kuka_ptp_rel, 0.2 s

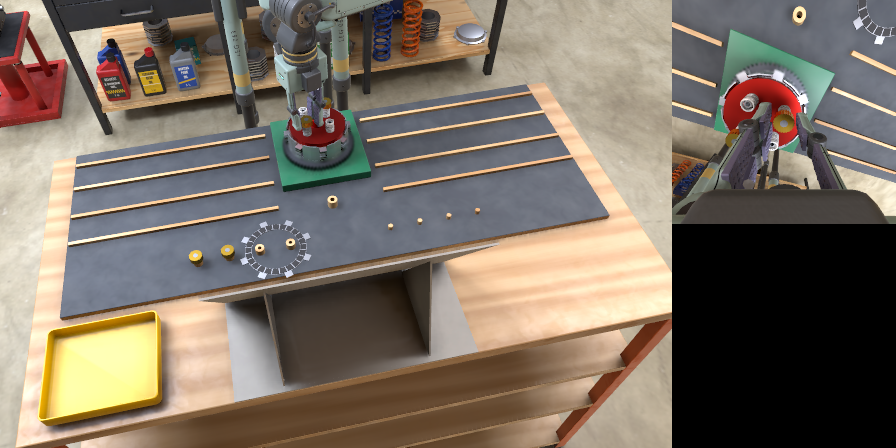R joints -68 114 63 124 55 97 95, 558 -20 141, 0 0 -100, 35 -94 0, 30. Torso joints 563. Base. Camera 1438 -110 926, -60 10 -79, 20 98 -3

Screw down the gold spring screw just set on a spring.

PTP_REL {A1 0.30, A2 -0.23, A3 -0.19, A4 -0.17, A5 0.02, A6 0.54, A7 -25.65}
SET_torso({t1 -1.0})
